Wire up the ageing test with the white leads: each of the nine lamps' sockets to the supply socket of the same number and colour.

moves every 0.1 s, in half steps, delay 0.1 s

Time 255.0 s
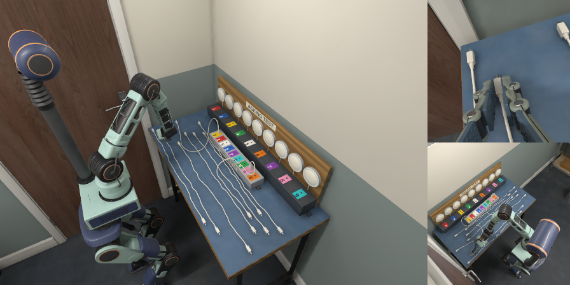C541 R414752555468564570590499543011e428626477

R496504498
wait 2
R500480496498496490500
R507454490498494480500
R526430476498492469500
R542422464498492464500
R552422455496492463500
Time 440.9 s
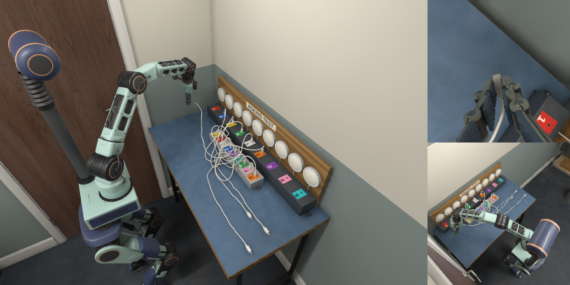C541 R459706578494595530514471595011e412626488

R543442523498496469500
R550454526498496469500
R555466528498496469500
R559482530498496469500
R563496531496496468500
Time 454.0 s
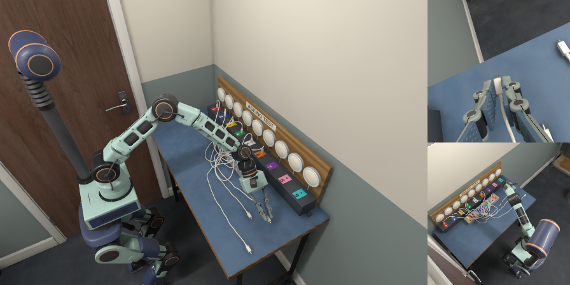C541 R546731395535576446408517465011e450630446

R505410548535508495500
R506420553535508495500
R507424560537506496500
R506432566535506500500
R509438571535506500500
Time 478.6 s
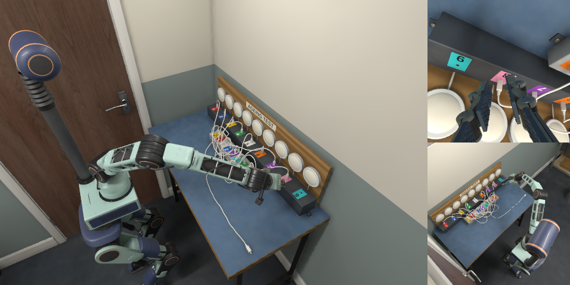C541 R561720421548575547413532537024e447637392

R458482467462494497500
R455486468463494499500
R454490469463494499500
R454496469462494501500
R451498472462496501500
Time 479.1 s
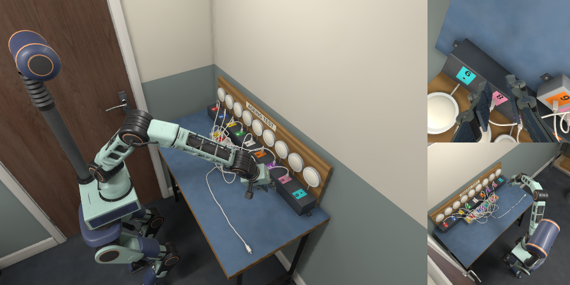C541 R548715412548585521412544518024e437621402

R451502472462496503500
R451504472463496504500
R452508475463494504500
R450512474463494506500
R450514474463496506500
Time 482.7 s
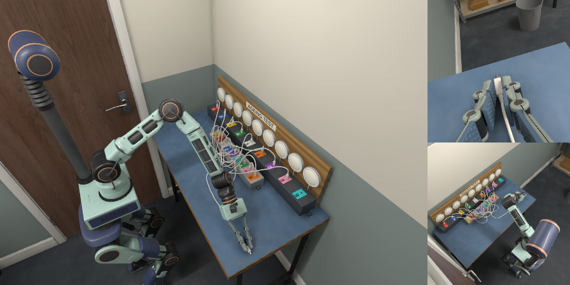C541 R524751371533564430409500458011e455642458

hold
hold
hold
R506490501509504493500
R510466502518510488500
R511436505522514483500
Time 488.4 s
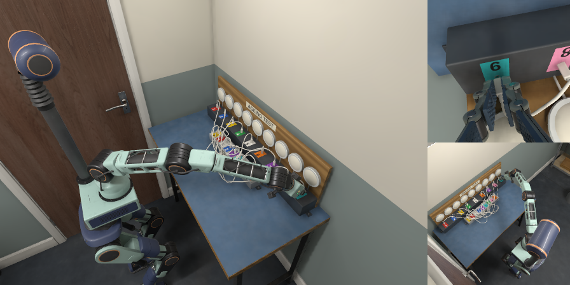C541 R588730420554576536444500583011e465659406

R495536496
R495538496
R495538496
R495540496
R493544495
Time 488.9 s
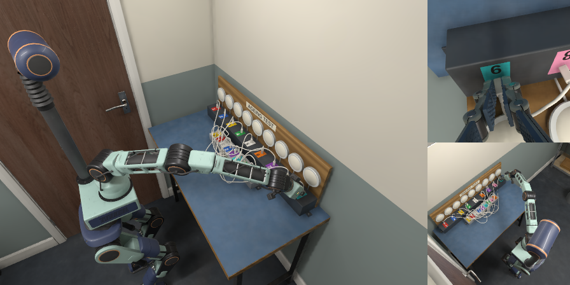C541 R587732420555575536444501583011e465659405

R493550495
R493554495
R504506500499500502500
hold
hold
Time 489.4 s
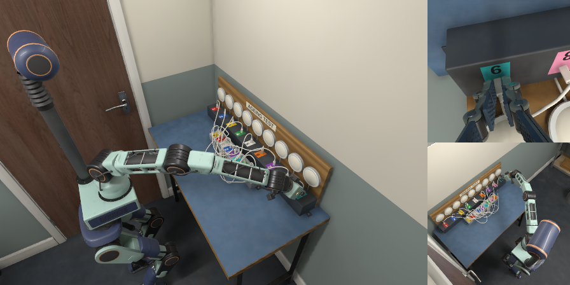C541 R587732420556575536444501583011e464659404

hold
hold
hold
R503502499
R503498499
hold
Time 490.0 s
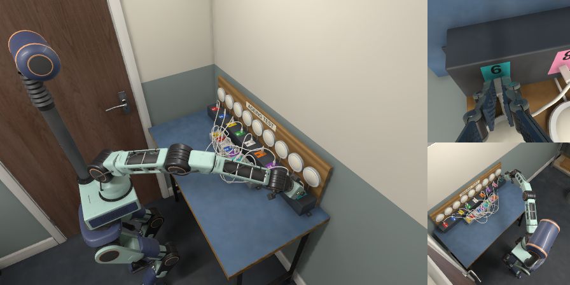C541 R588732420555575536444501583011e465659405

hold
R503498499501500498513
hold
hold
hold
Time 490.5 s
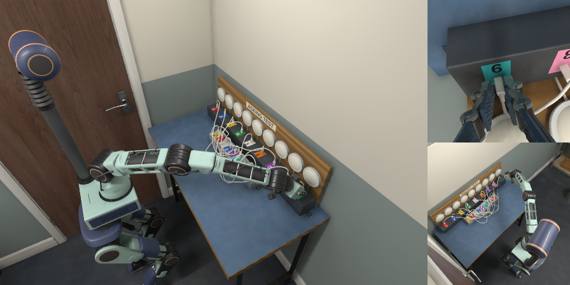C541 R588731420555575536444501583017e465659405

hold
hold
R493490495500500500526
R481474488
R466452479
R453434469
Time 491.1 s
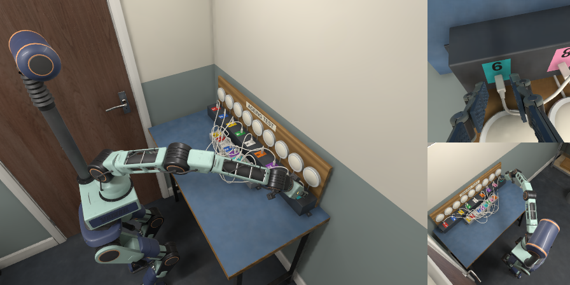C541 R586729419555575536444501583041e463655404

R443424465
R441422464
R441422464
R440422463
R439424465
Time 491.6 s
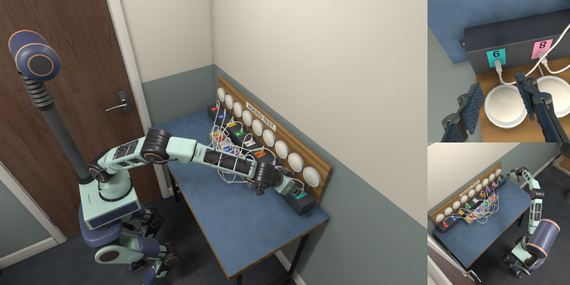C541 R571709409556575536445501583050e449635398

R439424465
R442430468
R445438470
R458450476
R472466484
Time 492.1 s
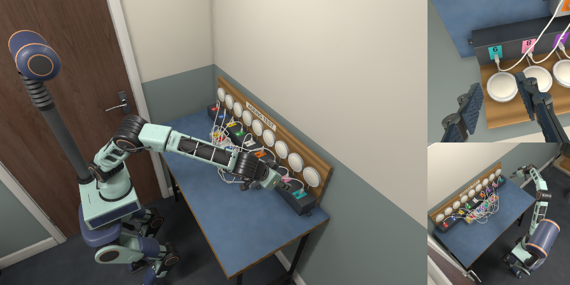C541 R555690401556575536445501584050e433620397

R483482493
hold
hold
hold
hold
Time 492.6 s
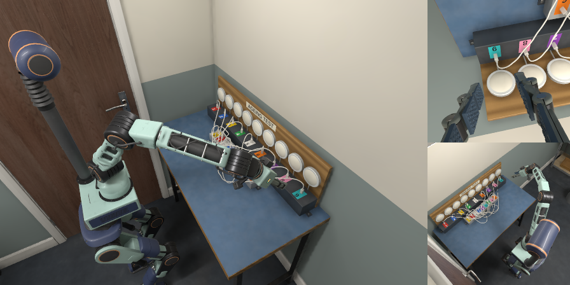C541 R551685398555575536445500583050e429618397

hold
hold
hold
hold
hold
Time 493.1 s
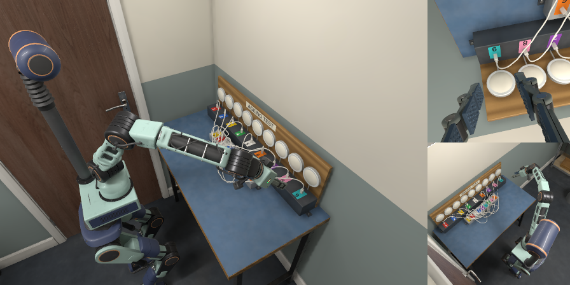C541 R551685398555575536445500583050e429618397

hold
hold
hold
hold
hold
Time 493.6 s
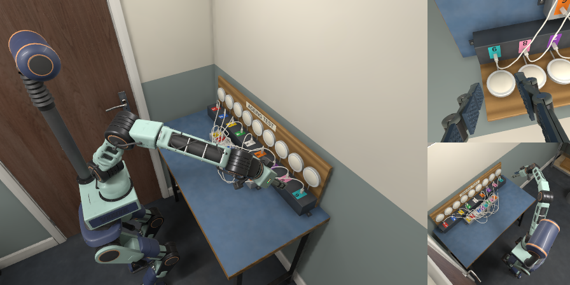C541 R551685398555575536445500583050e429618397

done
